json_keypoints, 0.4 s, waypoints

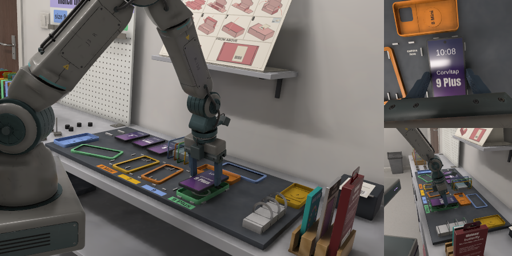R 533 4 826, 19 9 -98, 41 -91 0, 73. Base. Camera 16 -801 1223, 48 84 -26, 88 -47 9
{"arm": {"points": [509.8, -7.1, 943.2, 513.7, 46.1, 826.0, 551.8, -38.9, 825.7]}, "base": [0.0, 0.0, 0.000]}

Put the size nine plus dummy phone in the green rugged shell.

{"arm": {"points": [509.9, -6.2, 927.2, 514.5, 45.1, 810.1, 551.1, -36.3, 809.8]}}
